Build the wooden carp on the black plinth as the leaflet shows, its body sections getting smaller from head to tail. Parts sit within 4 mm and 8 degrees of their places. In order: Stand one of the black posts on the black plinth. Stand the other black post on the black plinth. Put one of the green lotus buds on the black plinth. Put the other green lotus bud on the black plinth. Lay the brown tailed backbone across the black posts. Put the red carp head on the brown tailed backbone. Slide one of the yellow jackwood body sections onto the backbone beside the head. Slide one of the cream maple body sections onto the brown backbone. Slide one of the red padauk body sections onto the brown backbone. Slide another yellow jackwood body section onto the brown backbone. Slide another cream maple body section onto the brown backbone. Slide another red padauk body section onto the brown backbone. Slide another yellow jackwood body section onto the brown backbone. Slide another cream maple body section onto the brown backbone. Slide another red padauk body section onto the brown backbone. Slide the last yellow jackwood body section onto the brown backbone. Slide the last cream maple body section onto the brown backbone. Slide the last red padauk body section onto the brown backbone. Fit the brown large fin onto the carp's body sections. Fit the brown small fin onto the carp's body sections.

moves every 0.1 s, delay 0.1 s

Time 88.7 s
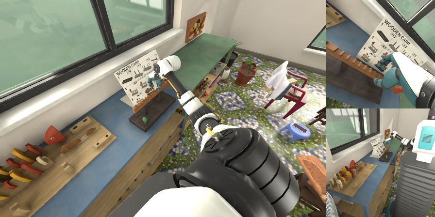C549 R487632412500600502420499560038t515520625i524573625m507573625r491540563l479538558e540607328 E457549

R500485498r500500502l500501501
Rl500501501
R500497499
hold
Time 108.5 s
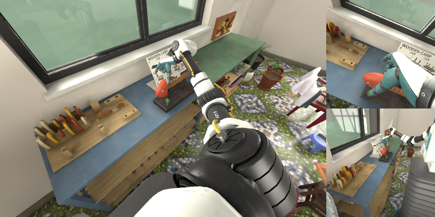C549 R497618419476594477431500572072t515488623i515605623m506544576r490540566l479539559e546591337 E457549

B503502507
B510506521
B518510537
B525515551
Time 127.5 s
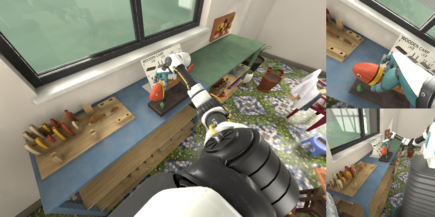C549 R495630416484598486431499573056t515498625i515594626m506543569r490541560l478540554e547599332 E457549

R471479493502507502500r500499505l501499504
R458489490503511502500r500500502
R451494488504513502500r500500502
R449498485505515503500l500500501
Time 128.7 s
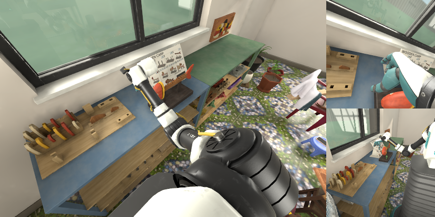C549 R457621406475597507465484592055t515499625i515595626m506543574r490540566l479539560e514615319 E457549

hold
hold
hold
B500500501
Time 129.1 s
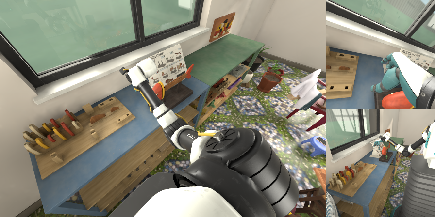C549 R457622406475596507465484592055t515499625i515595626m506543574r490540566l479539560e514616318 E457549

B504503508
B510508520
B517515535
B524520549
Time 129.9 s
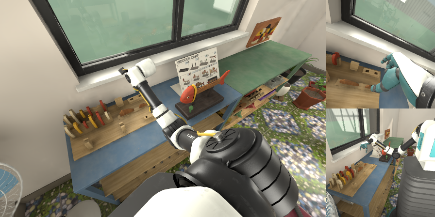C549 R456622405475596507465484592055t515499625i515595626m506543574r490540566l479539560e518616316 E457549

R501497497500500500500 B535531574
B532529569
B528526561
B524521550
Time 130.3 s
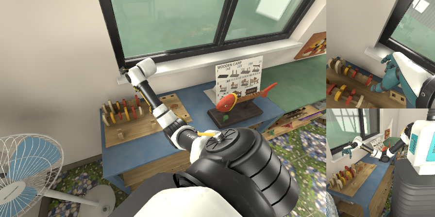C549 R457622405475597507465485592055t515499625i515595626m506543574r490540566l479539560e519616317 E457549

B518515537
B511508522
hold
R503498499
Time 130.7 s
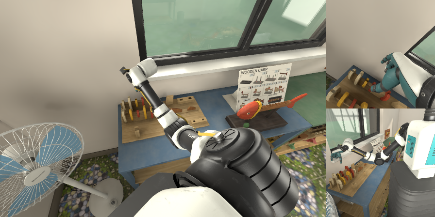C549 R458622405475597507465485593055t515499625i515595626m506543574r490540566l479539560e517616318 E457549

hold
hold
hold
hold
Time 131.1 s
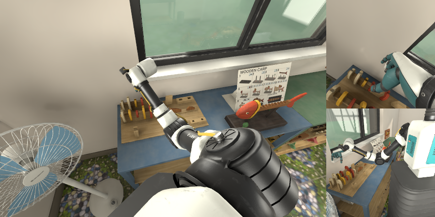C549 R456621406474596507465484592055t515499625i515595626m506543574r490540566l479539560e513615319 E457549

hold
hold
hold
hold
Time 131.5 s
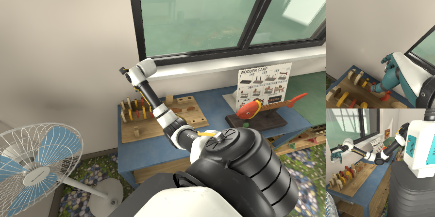C549 R457622406475597507465484592055t515499625i515595626m506543574r490540566l479539560e514615318 E457549

hold
R488500496501503500500t500501500i500499500
R477504493502506501500t500504500i500496500r500500499l500500499
R467517489503508502500t500499500i500501500r500499500l501500500
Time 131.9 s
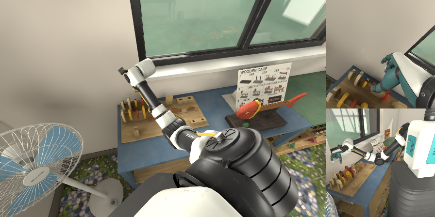C549 R454622405474596508467484593054t515499625i515594626m506543574r490540566l479539560e512616318 E457549

R467530489503508502500t500499500i500501500r500499500
R475542491503506501500r500500501
R486544495r500501500
R494539497501502500500
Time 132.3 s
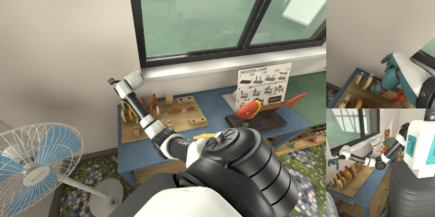C549 R444634403474596513476480595055t515499625i515594626m506543574r490540566l479539560e503619309 E457549

R497528498
R498514497
R499505497
hold
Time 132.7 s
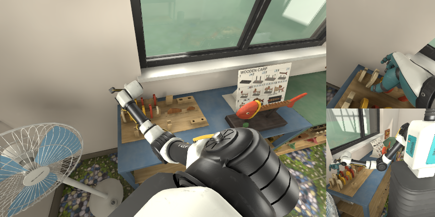C549 R442644402474595514477480595055t515499625i515594626m506543574r490540566l479539560e502621305 E457549

hold
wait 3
R500498500
hold
hold
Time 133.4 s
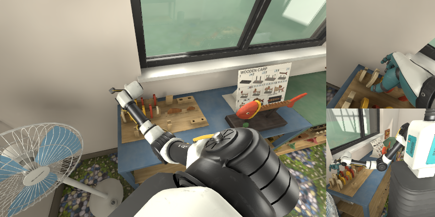C549 R442645402474595514477480595055t515499625i515594626m506543574r490540566l479539560e502621305 E457549

hold
R499506502498500500500t500504500i500496500
R498514505496500499500
R498520507494500499500t500504500i500496500
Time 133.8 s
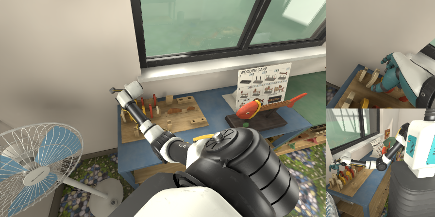C549 R442646403474596513477481596051t515501625i515592626m506543574r490540566l479539560e502620306 E457549

R498520508493500498500t500504500i500496500
R499521506492500498500
R499519504492500498500t500504500i500496500
R499518501492500498500t500503500i500496500
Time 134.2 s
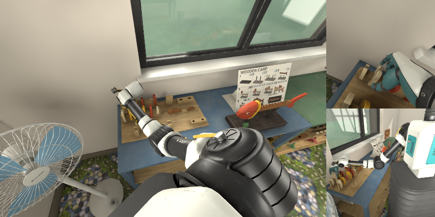C549 R442655406476597503477491597045t515506625i516587626m506543574r490540566l479539560e500616311 E457549

R500515500493500498500t500503500i500496500
R500509499t500503500i500496500
Rt499503500i499496500
R500498498500500500500t499503500i499496500
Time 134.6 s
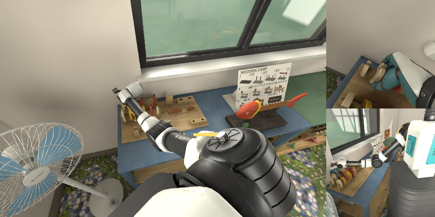C549 R442661406478597495477499597039t515509625i516582626m506543574r490540566l479539560e498613314 E457549

Rt500503500i500495500
Rt500503500i500495500
Rt501500500i500498500
Rt500505499i500494499m500500499r500500499l500500499
Rt500510499i501490498m500500497r500500497l500500497
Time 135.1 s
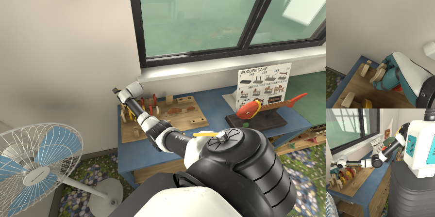C549 R442661406478597495477500597035t515511625i515579626m506543574r490540566l479539560e497613314 E457549

Rt500511499i501489498
Rt501513499i502487498m500500497r500500497l501500497
Rm500500497r500500497l501501497
R500494499m500500497
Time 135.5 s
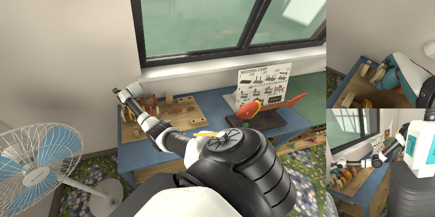C549 R442661406478597495477500597034t515512624i515578625m506543571r490540563l479539557e497613314 E457549

R500487500m500500497r500500497l500500498
R500478500m500500497l500500498
R500472498502500501500m500500497r500501497l500500498
R500468495504500501500
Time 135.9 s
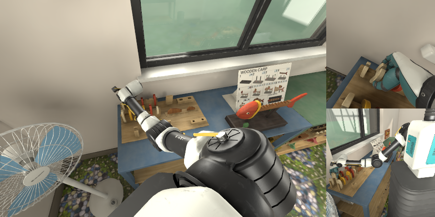C549 R442657406478597495477499597034t515512624i515578625m506543567r490540560l479540554e498612314 E457549

R501466493505500501500m500501498r500501498l500501499
R501463492505500501500
R502462490504500501500
R503458486501500500500m500501499r499501499l500501499
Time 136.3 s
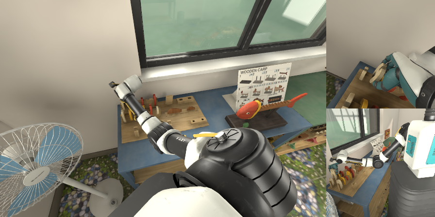C549 R442645405477597501477494597034t515512624i515578625m506544564r490541557l479541552e499615312 E457549

R504452482497500499500
R506448481494499498500
R506445484494499499500
R508444491495498499500
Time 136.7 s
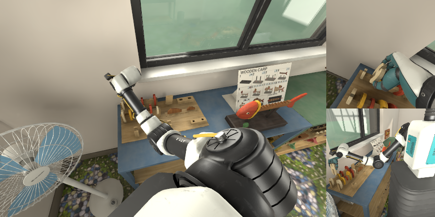C549 R443629399477597499477495597034t515512624i515578625m506545563r490542556l478542551e498614312 E457549

R511444498497497499500
R519447503499494499500
R529455507500491500500
R539467511500488500500
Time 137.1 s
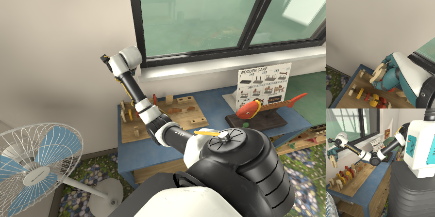C549 R448609398478597494473500596034t515512624i515578625m506545563r490542556l478542551e498608320 E457549

R545479513500486500500
R541489511499487500500
R533495508499490500500
R520496504500494501500
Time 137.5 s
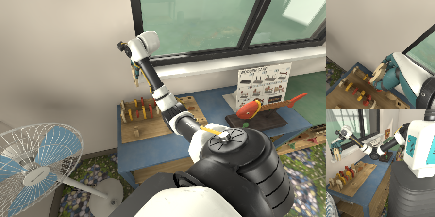C549 R463600402480598491458500591034t515512624i515578625m506545563r490542556l478542551e514603330 E457549

hold
R502498498500499500500
hold
hold
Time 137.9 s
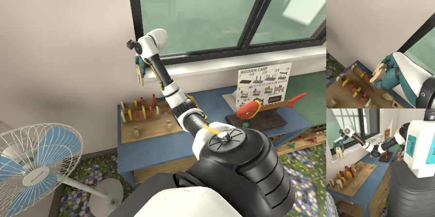C549 R468600403480597490453500588034t515512624i515578625m506545563r490542556l478542551e521602332 E457549

hold
B498497496
B494493489
B489488480
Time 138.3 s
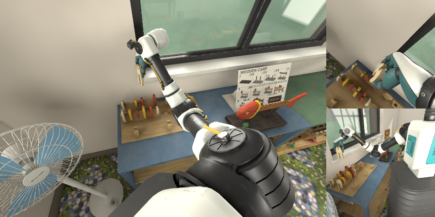C549 R468600403480597489453500588034t515512624i515578625m506545563r490542556l478542551e522602333 E457549

B484483472
Rt502512499i500488499r500501499 B480479465
B476475459
B473472453
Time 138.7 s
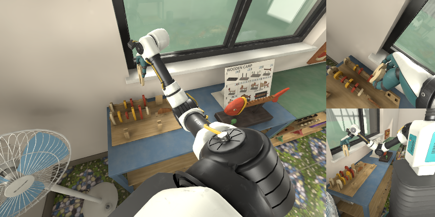C549 R469600403480597489453500588034t515512624i515578625m506545563r490542556l478542551e524602332 E457549

B471470449
R499498498 B469468446
B468467445
B468467444
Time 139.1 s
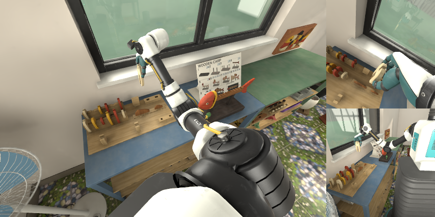C549 R469600403480597489453500588035t516512624i514577626m506545563r490543556l478542551e522602332 E457549

B469469446
B470470448
B472472452
Rt500513499i502488498 B476475458
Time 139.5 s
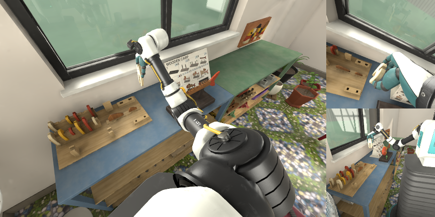C549 R468600403480597489453500588035t516512624i514577626m506545563r490543556l478542551e521602332 E457549

B480479464
B484483471
B488487479
B493492487
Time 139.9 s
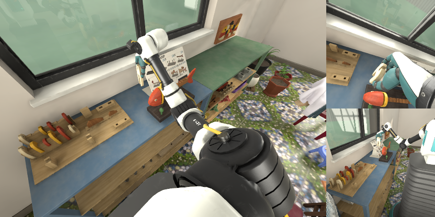C549 R467600403480597489453500588035t516512624i515577625m506545563r490543556l478542551e520602332 E457549

hold
hold
Rt499512499
hold
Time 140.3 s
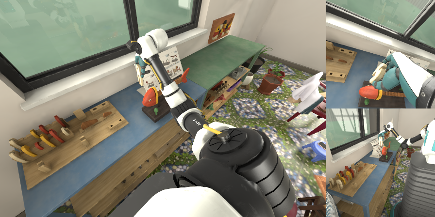C549 R468600403480597489453500588035t516512624i515577625m506545563r490543556l478542551e520602332 E457549

hold
hold
hold
hold
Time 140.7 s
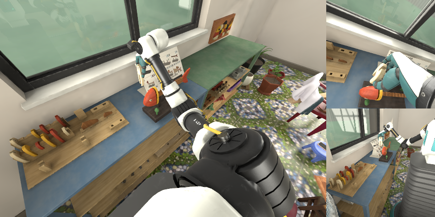C549 R468600403480597489453500588035t514512624i515577625m506545563r490543556l478542551e522602333 E457549

hold
R509498501500497500500
R521498504500494500500
R535500508500490500500t502513499
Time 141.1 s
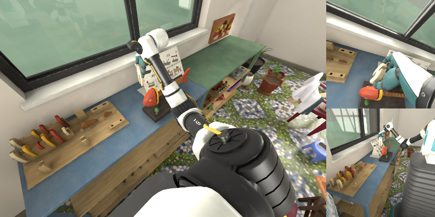C549 R469600404480597489452500588035t514512624i515577625m506545563r490543556l478542551e523602333 E457549

R541503509500488500500
R543512510500487500500
R539520509501488500500
R530529506501491500500
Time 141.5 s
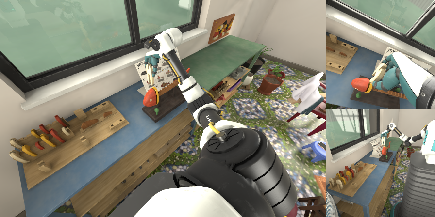C549 R483602407482597486440500580035t515512624i515577625m506545563r490543556l478542551e540597335 E457549

R519532503500494500500
R507529498500497500500
R498520495
R496510494
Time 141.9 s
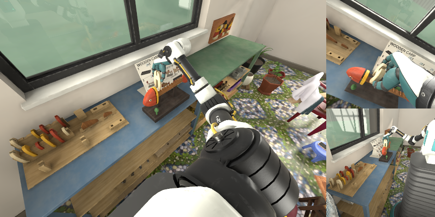C549 R491614409484598485432500574035t515512624i515577625m506545563r490543556l478542551e551596333 E457549

R497503496
hold
hold
hold
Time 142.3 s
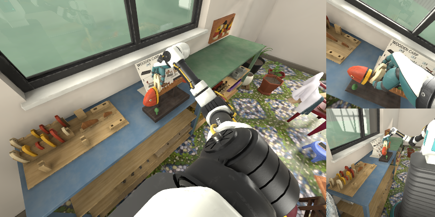C549 R490617408484598485432500574035t515512624i515577625m506545563r490543556l478542551e551598332 E457549

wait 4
R499498498
hold
hold
R500498498
hold
hold
R500499498500499500500
R501502499
R501507499
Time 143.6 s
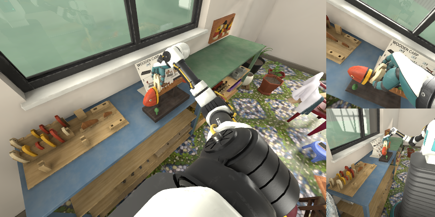C549 R490617408484598485432500573035t515512624i515577625m506545563r490543556l478542551e551598332 E457549

R500511498501500499500
R499516497503500497500
R498519496505500495500
R497523496507500493500
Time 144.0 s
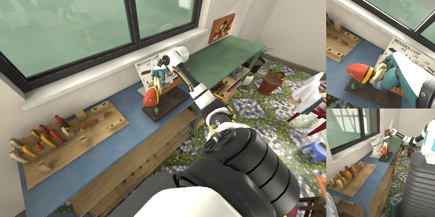C549 R491622408486598487432500573035t515512624i515577625m506545563r490543556l478542551e551600331 E457549

R496524496507500492500
R497522496507499492500
R498517497505500494500t500513499
R499510497503500496500
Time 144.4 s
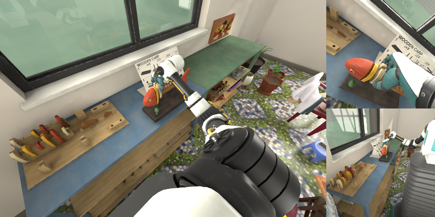C549 R490632407496600496431500573035t515512624i515577625m506545563r490543556l478542551e548606327 E457549

R499504498
R500500498501500499500
hold
hold
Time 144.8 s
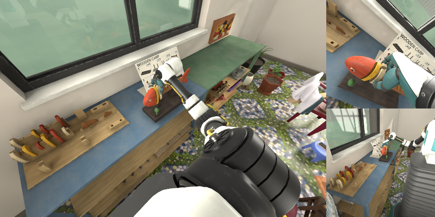C549 R490634407498600498432501573034t515512624i515577625m506545563r490543556l478542551e546608325 E457549

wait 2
R499500499
R499503499
R499504499
R500503498
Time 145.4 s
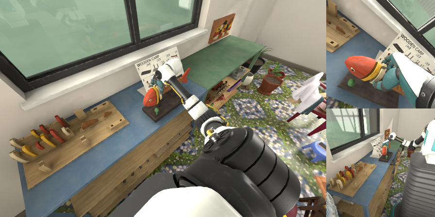C549 R490635407498600498432500573034t515512624i515577625m506545563r490543556l478542551e546609325 E457549

R499501498
R498500497
R497499496
R498498496500500501500
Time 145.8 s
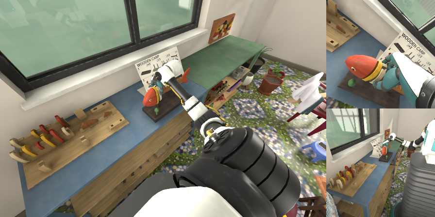C549 R489636407498600498432500573034t515512624i515577625m506545563r490543556l478542551e545609324 E457549

R499500497498500503500
R501501499496500505500
R502503501493500508500
R503503503491500510500
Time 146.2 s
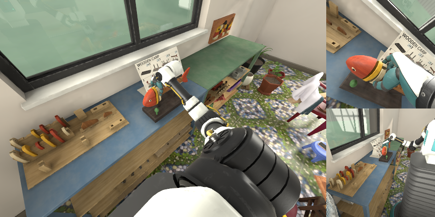C549 R489637406495600495432500573034t515512624i515577625m506545563r490543556l478542551e547609324 E457549

R503501502493500508500
hold
hold
R500498498500500500500
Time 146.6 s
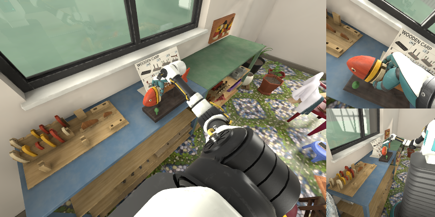C549 R489638407485598487432500573034t515512624i515577625m506545563r490543556l478542551e549606326 E457549

hold
hold
hold
Rt501506500i501494500
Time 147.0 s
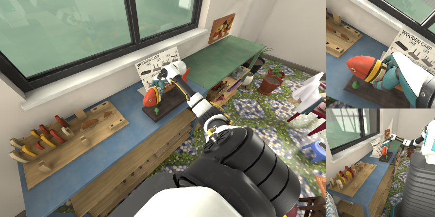C549 R490638407485598486432500573034t515512624i515577625m506545563r490543556l478542551e549606326 E457549

R499497499t499500500i500499500
R499496498t500498500i500502500
R499494498t500496500i500504500
R500486498t501490500i500512500m500499503r500499502l500499501
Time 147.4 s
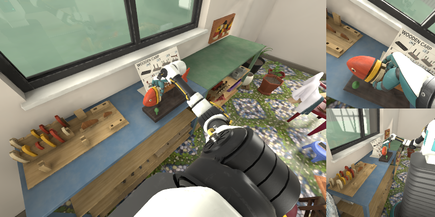C549 R489638407485598486432500573037t514510625i515579626m506545563r490543556l478542551e549606326 E457549

R500476499t501488500i500515500m500499506r500497503l501497503
R500467499t500493500i500511500m500498507r500498506l501498505
R498463498t500498500m500499507r500499504l500499503
R490460497500503500500m500500505r500500503l500500502
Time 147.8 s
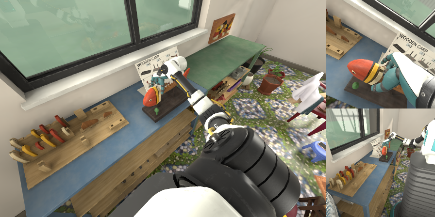C549 R489631407485598487432500573055t515499625i515594626m506544569r490540559l479539554e550604328 E457549

R480461495500507500500r500500502l500501503
R467469493499511501500r500500502
R460481492499513501500m500500501r500500502
R462491492499513501500r500500502l500500501
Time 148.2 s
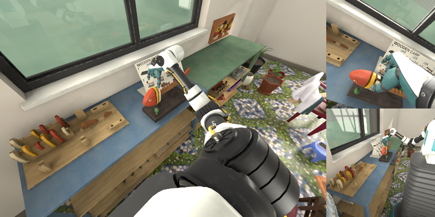C549 R483617406484598488437500578055t515500625i515595626m506544574r490540563l478540558e544603330 E457549

R471495493500510500500r500500502
R485497495r500500502
Rl501499501
R500498499500501500500
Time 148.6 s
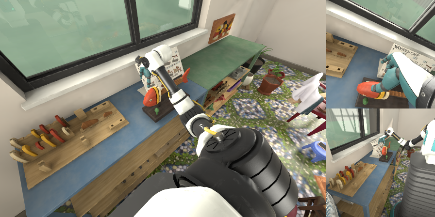C549 R472615404482598489448500586055t515500625i515595626m506544574r490540566l478540559e530607329 E457549

R501498499
hold
hold
B501503504
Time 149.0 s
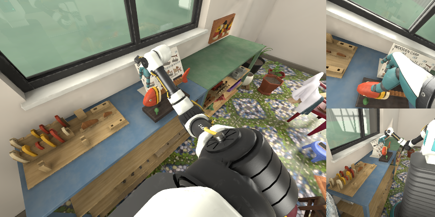C549 R472615404481598489449500586055t515500625i515595626m506544574r490540566l479539559e529607328 E457549

B505510515
B509521531
B514533546
B517543559
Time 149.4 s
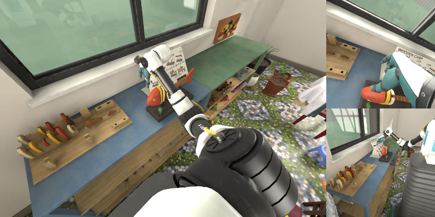C549 R471615404481598489449500586055t515500625i515595626m506544574r490540566l479539559e526608328 E457549

B519548567
B520552572
B519551571
B518548567
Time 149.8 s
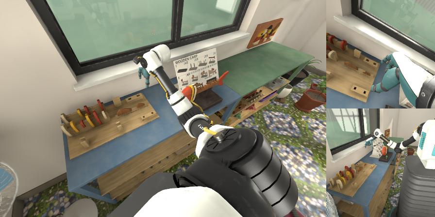C549 R471615403482598489449500586055t515500625i515595626m506544574r490540566l479539559e529608328 E457549

B516541558
B513531545
B508520530
B504509513
